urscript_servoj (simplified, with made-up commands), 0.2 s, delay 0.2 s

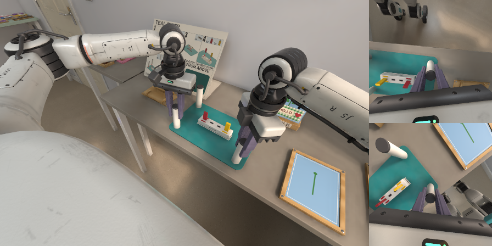R joints 83 0 -79 78 -99 99 125, 449 59 74, 0 0 -100, -75 -66 0, 27. L joints 88 62 -86 104 -90 92 -124, 451 320 73, 0 0 -100, -24 97 0, 27. Torso joints 381. Base. Camera 134 47 466, 55 41 -73, 59 -81 0
right: servoj([1.4478, 0.0083, -1.3742, 1.3603, -1.7329, 1.7341, 2.1786])
right: rq_move(201)
left: servoj([1.5404, 1.0799, -1.5010, 1.8124, -1.5783, 1.6138, -2.1678])
left: rq_move(201)
set_torso([0.381])
set_base([0.000, 0.000, 0.0000])

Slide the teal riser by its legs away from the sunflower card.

right: servoj([1.4477, 0.0078, -1.3740, 1.3589, -1.7329, 1.7343, 2.1874])
right: rq_move(210)
left: servoj([1.5349, 1.0802, -1.4942, 1.8123, -1.5793, 1.6160, -2.3890])
left: rq_move(211)
